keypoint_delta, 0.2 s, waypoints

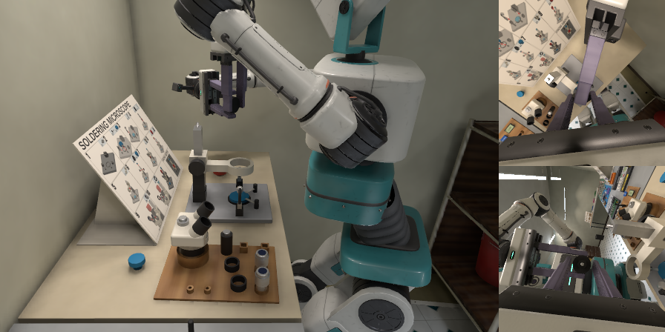R -44 244 891, 49 0 -87, 1 100 0, 53. L -34 243 881, 0 100 0, 62 0 78, 42. Base. Camera 535, 1 43 90, 100 -3 0

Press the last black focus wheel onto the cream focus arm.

R500500500500500500500500500 L500500500494500492506500508
